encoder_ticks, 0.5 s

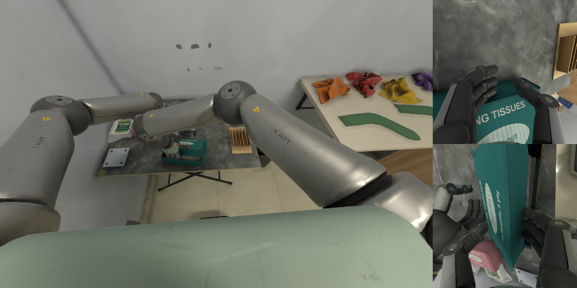R joints 87 -23 -116 65 -71 -17 12, 531 162 125, 42 -8 -91, -89 17 -42, 60, tips 0 -39 145, 23 38 147, 0 38 147, -23 38 147. L joints 82 23 -117 64 -38 22 -144, 643 102 72, 5 -43 -90, -24 -88 41, 26, tips 0 23 144, 23 -21 146, 0 -21 146, -23 -22 147. Torso joints 780. Camera 126 -3 753, 54 -4 -84, -8 -100 0
3037,1782,724,2789,1244,1853,2186,60,0,-39,145,23,38,147,0,38,147,-23,38,147,2982,2314,715,2772,1611,2294,407,26,0,23,144,23,-21,146,0,-21,146,-23,-22,147,780

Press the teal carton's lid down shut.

3028,1790,732,2759,1257,1893,2145,59,0,-40,145,23,37,147,0,37,147,-23,37,147,2982,2314,716,2774,1610,2292,410,26,0,23,144,23,-21,146,0,-21,146,-23,-20,146,779
